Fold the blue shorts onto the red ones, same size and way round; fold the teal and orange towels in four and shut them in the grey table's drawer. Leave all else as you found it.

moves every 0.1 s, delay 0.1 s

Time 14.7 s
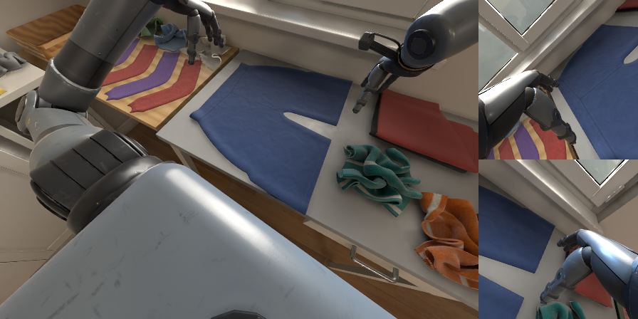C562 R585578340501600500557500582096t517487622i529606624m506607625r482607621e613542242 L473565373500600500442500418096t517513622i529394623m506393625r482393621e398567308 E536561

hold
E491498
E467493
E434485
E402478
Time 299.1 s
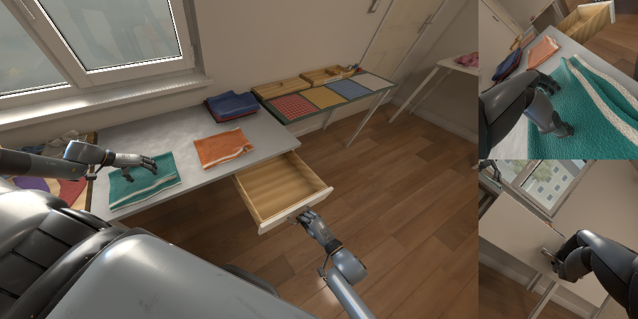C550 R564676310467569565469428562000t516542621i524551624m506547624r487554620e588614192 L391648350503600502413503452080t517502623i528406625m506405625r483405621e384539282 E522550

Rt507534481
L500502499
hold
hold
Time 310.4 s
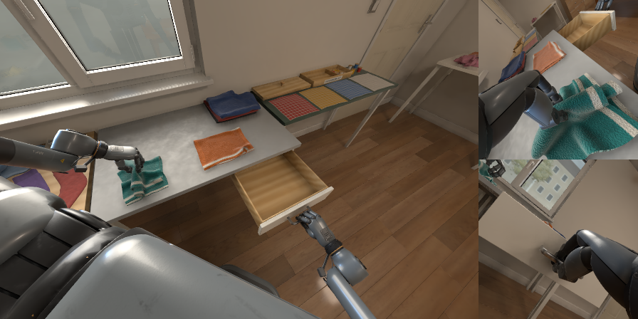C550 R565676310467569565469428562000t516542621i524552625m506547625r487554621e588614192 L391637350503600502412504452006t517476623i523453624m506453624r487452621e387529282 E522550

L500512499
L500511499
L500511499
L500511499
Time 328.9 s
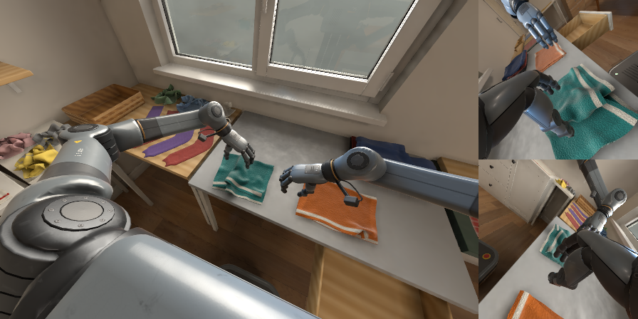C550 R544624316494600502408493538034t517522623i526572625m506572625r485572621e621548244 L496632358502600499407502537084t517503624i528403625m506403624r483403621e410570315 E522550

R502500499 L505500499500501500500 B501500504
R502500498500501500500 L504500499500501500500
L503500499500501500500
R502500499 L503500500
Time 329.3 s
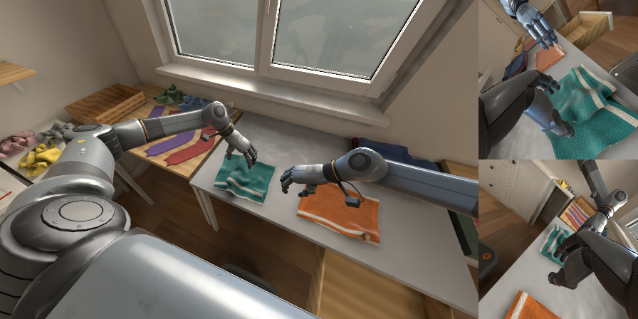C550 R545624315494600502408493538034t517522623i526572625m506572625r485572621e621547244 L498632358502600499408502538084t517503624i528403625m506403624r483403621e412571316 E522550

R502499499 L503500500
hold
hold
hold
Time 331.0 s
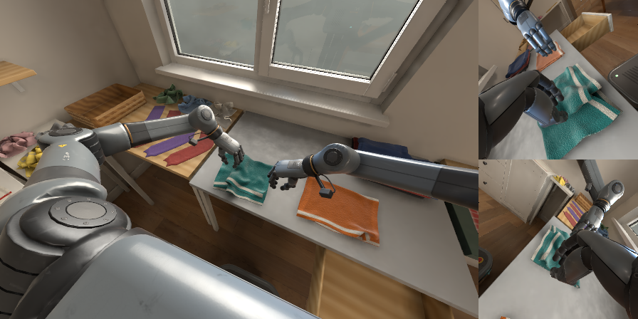C550 R533627323495600502409494540013t517532623i525562624m506562624r486562621e615549257 L488633356505600498406506533019t517473624i525437625m506438625r486437621e403569310 E522550

R490506507500501500500 L492503497499499499500t500497500i500501500m500501500
R490506507 L492503497499498499500t500493499i500502500m500501500
R490507506 L492504496500498499500t499503501i500496501m500498501
R490507505501501499500 L493503496500498498500t500499500i500500499m500500501
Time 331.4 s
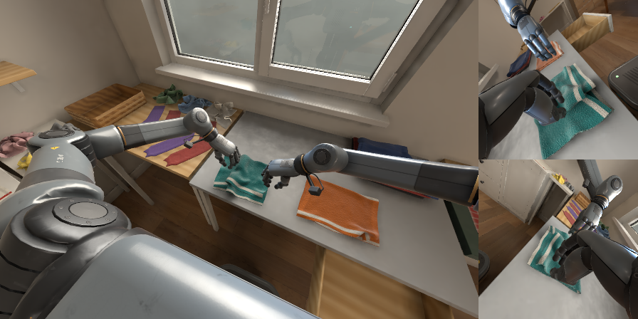C550 R528630326495600502409494541014t517531623i525562624m506562624r486562621e612550261 L485635354507600497405507531009t517466623i525441624m506440624r486438621e400569308 E522550

R491507505 L493504495t500502501i500498500m500499500
R491508506 L493505496500498499500
R492510505 L494506496500498499500i500498501m500499500
R493511504 L495506496499498499500
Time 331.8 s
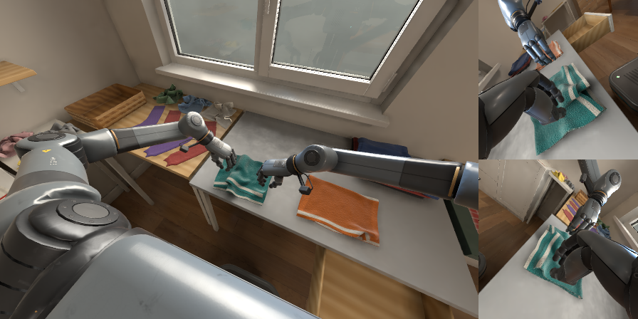C550 R524633328496600502409495542014t517531623i525562624m506562624r486562621e608551266 L482637353509600498404509528011t517467623i525440624m506440624r486438621e398568305 E522550

R493511504 L496507496
R494511504 L496507496500499499500
R494511503 L496508496500498499500
R495511503 L496507497
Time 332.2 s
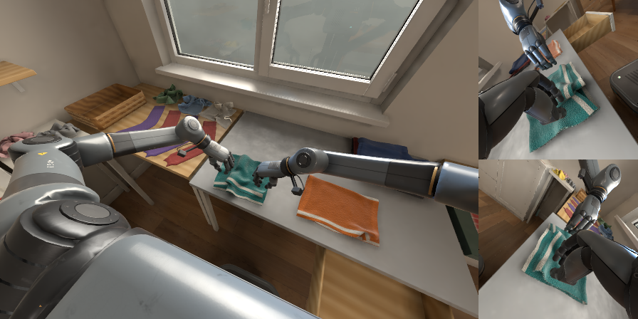C550 R521638330495600502409495542014t517531623i525562624m506562624r486562621e605555269 L480640351510599497404511526012t517468624i525439625m506439625r486438621e396569303 E522550

R496510502 L496507497500499499500
R497507502 L498505497
R498505501 L499504497
hold
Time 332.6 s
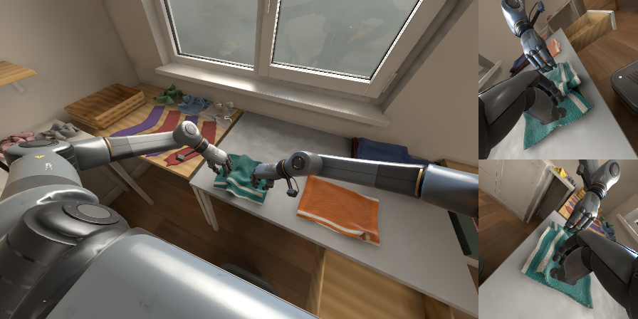C550 R519643331495600502409495542014t517531623i525562624m506562624r486562621e603558271 L478643350512599497404512524012t517468624i525439625m506439625r486438621e395570301 E522550

hold
hold
R500503503 L500503500499499500500
R500506505 L500507500
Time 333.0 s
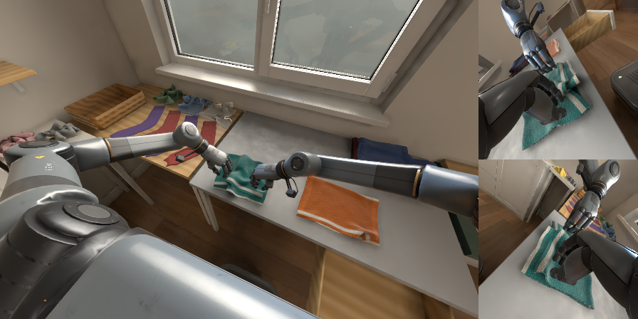C550 R519643331495600502409495542014t517531623i525562624m506562624r486562621e603558271 L478643349511599498404512524012t517468624i525439625m506439625r486438621e395570301 E522550

R501508506 L500508500
R501508506 L499508501
R501508506 L499508500
R501507505 L500507500500500499500
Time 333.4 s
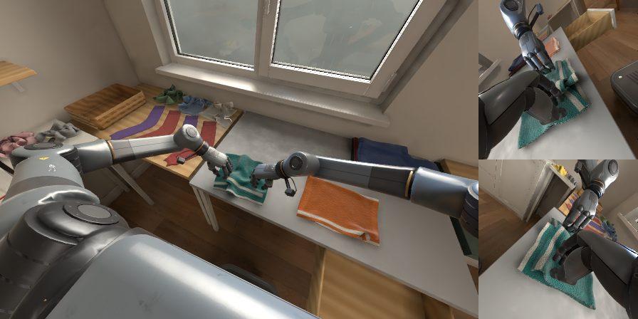C550 R519646333495600502409495542014t517531623i525562624m506562624r486562621e602562271 L478646349512599497403512523012t517468624i525439625m506439625r486438621e395572301 E522550

R500504503 L500504500
R500501501
R500500500500500500500
hold
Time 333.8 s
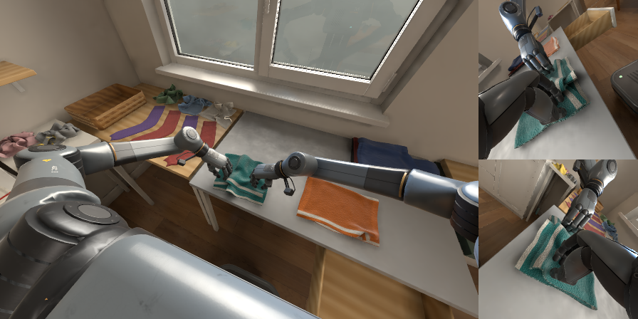C550 R520648335495600502409495542014t517531623i525562624m506562624r486562621e601564272 L478648350512599497404513523012t517467624i525439625m506439625r486438621e396573301 E522550

R501500500
L501501500
R500501500
R500502500 L500501500
R500503500 L500502500
hold
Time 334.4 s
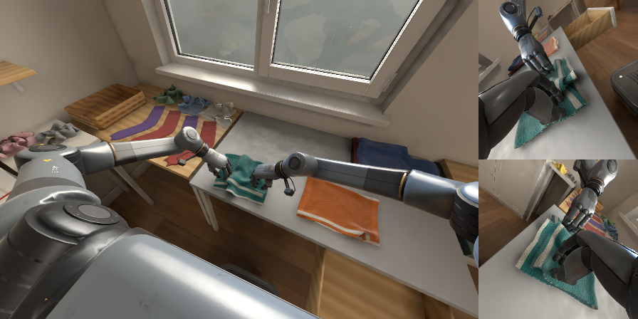C550 R520649335495600502409495542014t517531623i525562624m506562624r486562621e601564272 L478648350512599497403513523012t517467624i525439625m506439625r486438621e396573301 E522550

R500502500 Lt499500500
R500502500
R500502500
hold
Rt501501500
Lt500501500
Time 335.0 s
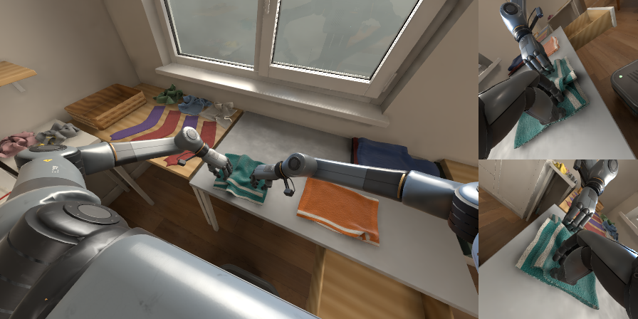C550 R520650336495600502409495542014t517532624i525562624m506562624r486562621e600565272 L478649350512599497403513523012t517467623i525439625m506439625r486438621e396573301 E522550

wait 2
Ri500501500 L499501501500501500500
Ri500501501m500501501 L497502502
R500502500 L495502504500502501500
L494502506500503501500t500502501
L493502507500503501500
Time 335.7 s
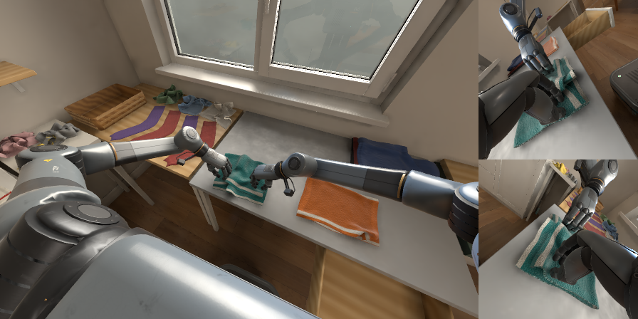C550 R520650336495600502409495542014t517532623i525562625m506562625r486562621e600565272 L477649350512599497404513524011t517466623i525439625m506439625r486438621e396573302 E522550

R500502499 L493502506500503501500
L493503506500503500500t499503501
Rt500499501 L493503506501503500500t499504501
L493503506501503501500
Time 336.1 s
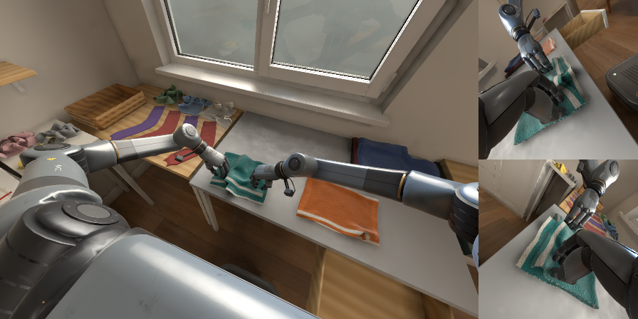C550 R520650335495600503409495542014t517532623i525562625m506563625r486562621e600565272 L474649353511599496405511528010t517465623i525439625m506439625r486438621e397574303 E522550

Ri500500499m500500499 L492503507500503501500t499505501m500501500
R501503499t500499500 L493503507500503501500t499506501
L493503506500503501500
Rt500498500m500499500 L492503506500503501500t499506501
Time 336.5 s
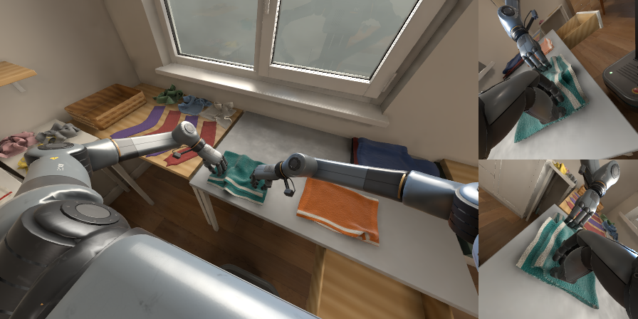C550 R520650335495600503409495542014t517532624i525562625m506562625r486562621e601565272 L472649355510599497406511533010t517465623i525439625m506439625r486438621e398574304 E522550

R501502499 L492503506500503501500
Rt500497500 L493503506500503501500t499506501
R501503499 L495503505500503501500i500501500
L496503504m500500499
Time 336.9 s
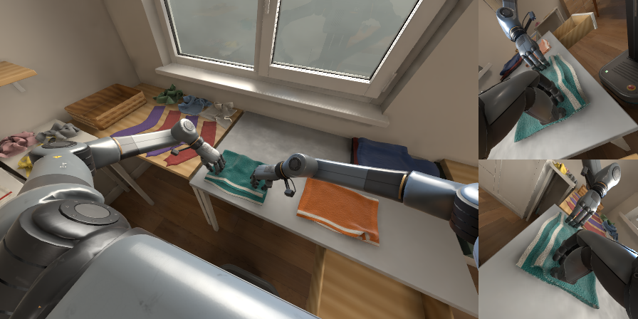C550 R520650335495600503409495542013t517532623i525562624m506562624r486562621e601565272 L469649358509600497408509538012t517467623i525439625m506439625r486438621e399574305 E522550

L496503503500502501500
R501502500t500498500r500499500
Rt501504500i500498500m500499500r500495500 L498503502500500500500t500505502
Rt501508498i500496499m500498499
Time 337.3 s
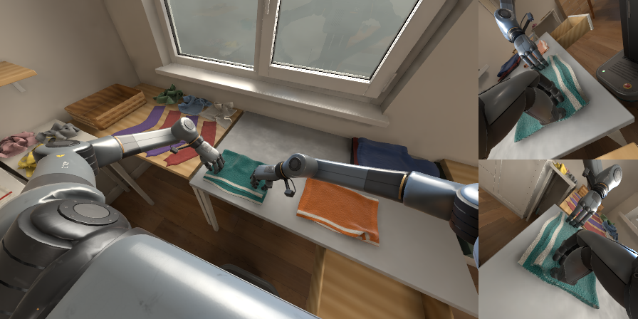C550 R520650335495600503409495542014t517532623i525563624m506562624r486562621e601565272 L468649359508600496409509540012t516467623i525439625m506439624r486438621e400574306 E522550

Rt501512497i500494498m500496499 Lm500501500
Rt501508498r500498500 L498503501
Rt500502500i500499500m500498500
Rt500497501 Lm500500501
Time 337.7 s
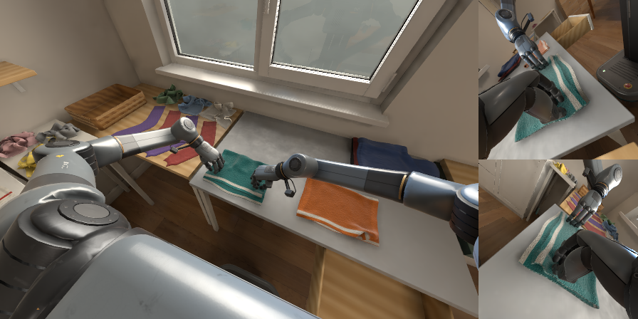C550 R520650335495600503409495542003t517540621i525559623m506560624r486558621e601565272 L467649359508600497409509540011t517467624i525439625m506439624r486438621e400574306 E522550

Rt500496501i500501501r500498500 Lt500506501
hold
Rt499497501i500501501 Lt500507500
R500501500t499496501
R500497500i500502500 L498499501
R500493500 L499494501
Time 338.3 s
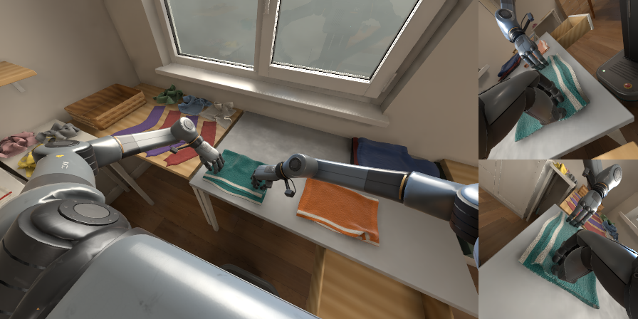C550 R520650335495600502409495542005t517537622i525559624m506559624r487555621e601565272 L467649359508600497409509540012t517468623i525439625m506439625r486438621e400574306 E522550

R500488501t500498501i500501500 L501488502
R500485500t500496501i500502501m500503501r499507500 L502485503t499500500
R500489499 L502489502t500496500i500499500
Lt500495500
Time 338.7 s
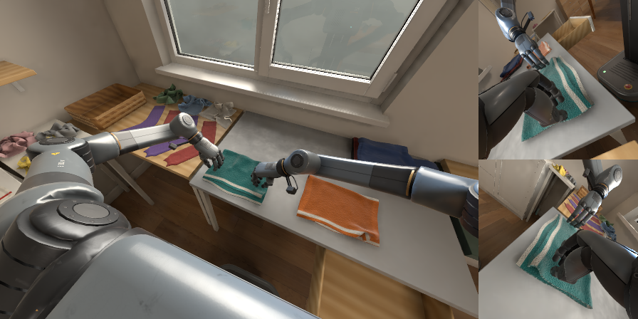C550 R520644335495600502409495542011t517534623i525561625m506560624r486558621e602561271 L468644360508600497409509540017t516473624i525440625m506439625r486438621e399572306 E522550

Rm500501500
R500500501
Rt500498500i500502500m500502500r500502500 L501500501t500501500i500498500m500497500r500498500
R498496500t500492500i501507500m500508500r499508500 L507496505500501501500t500507500i501492500m500491500r499492500
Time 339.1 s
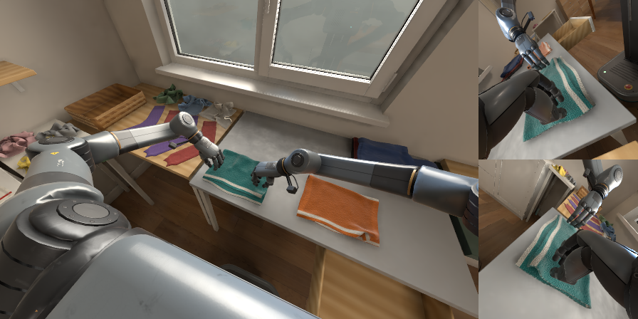C550 R520644335495600502409495542014t517532624i525562625m506562625r486562621e602561271 L468643360508600496409509540013t517468624i525439625m506439625r486438621e399572306 E522550

R496493499t500487500i501513500m500513500r499513500 L512492510501502501500t500513500i501487500m500486500r499487500
R496494499t500483500i502516500m500516500r499512500 L514493514501501501500t500517500i502483500m500484500r499487500
R496497499t500482500i502517500m500517500r499516500 L514496514t500518500i502483500m500483500r499484500
R495498499t500483500i502516500m500516500r499516499 L514496514500501501500t500517500i502484500m500484500r499485500
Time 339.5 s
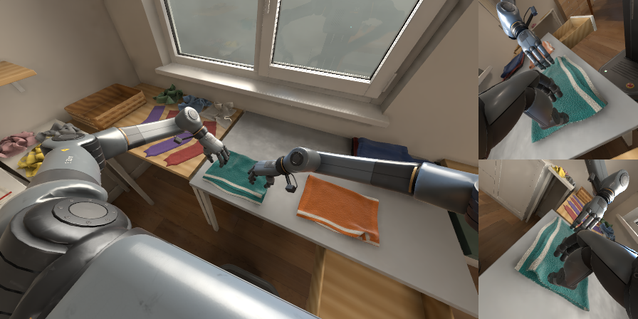C550 R519642334495600502409495542043t517517624i526577625m506577625r485575622e602559272 L473641364507600497409507541043t517482624i526423625m506423625r485425621e403572309 E522550

R495498498 L513497514501501501500t500511499r499487500
R494498499 L513498513
R494499499 L514498512501500501500
R494499499 L515498512501501501500t500501500
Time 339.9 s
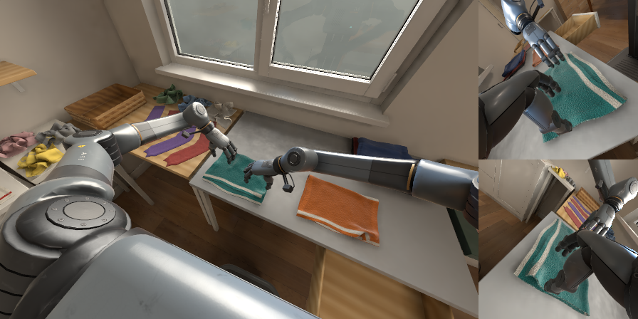C550 R517641334495600502409495542069t517504624i527590625m506589625r484589621e601558273 L478640370506600497410506542068t517495624i527411625m506410625r484411621e410574314 E522550

R493499500 L516499511
R491499502 L517500509500501501500
R490499503 L518500507
R488500505500501500500 L519500504501501501500
